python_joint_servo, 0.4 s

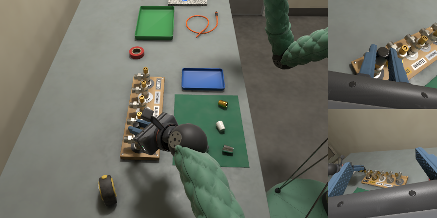R joints 0 36 57 141 -96 74 2, 480 -536 375, 94 34 -7, 33 -93 -14, 110. L joints 77 29 -88 110 -145 41 51, 786 -162 122, 55 -67 -50, -77 -64 0, 21. Torso joints 651. Camera 757 301 753, -7 -63 -77, -99 14 -2
right.servo_j([-0.006, 0.627, 0.996, 2.461, -1.673, 1.294, 0.041])
right.gripper.move(0.110)
left.servo_j([1.346, 0.498, -1.542, 1.918, -2.530, 0.724, 0.895])
left.gripper.move(0.021)
torso.move(0.651)

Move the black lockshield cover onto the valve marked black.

left.servo_j([1.338, 0.495, -1.550, 1.911, -2.547, 0.715, 0.903])
left.gripper.move(0.000)
